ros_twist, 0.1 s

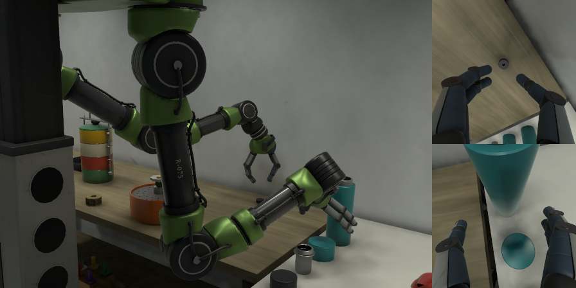R 542 -368 887, 66 -9 -74, -14 -99 0, 126, tips 0 -75 146, 12 74 147, -12 74 147. L 743 -50 893, 0 0 -100, 69 -72 0, 42, tips 0 30 146, 12 -29 147, -12 -29 146. Base. Camera -544 -795 1322, 79 58 -21, 59 -81 2

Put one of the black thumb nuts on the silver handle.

right_twist: {linear: {x: 0.000, y: 0.000, z: 0.000}, angular: {x: 0.00, y: 0.00, z: 0.00}}
right_gripper: {position: 0.126}
right_thumb: {thumb_x: 0.000, thumb_y: 0.000, thumb_z: 0.000}
right_index: {index_x: 0.000, index_y: 0.000, index_z: 0.000}
right_middle: {middle_x: 0.000, middle_y: 0.000, middle_z: 0.000}
left_twist: {linear: {x: 0.000, y: 0.000, z: -0.040}, angular: {x: 0.00, y: 0.00, z: 0.00}}
left_gripper: {position: 0.043}
left_thumb: {thumb_x: 0.000, thumb_y: 0.017, thumb_z: -0.003}
left_index: {index_x: 0.000, index_y: -0.014, index_z: 0.009}
left_middle: {middle_x: 0.000, middle_y: -0.015, middle_z: 0.001}
cmd_vel: {linear: {x: 0.000, y: 0.000}, angular: {z: 0.00}}
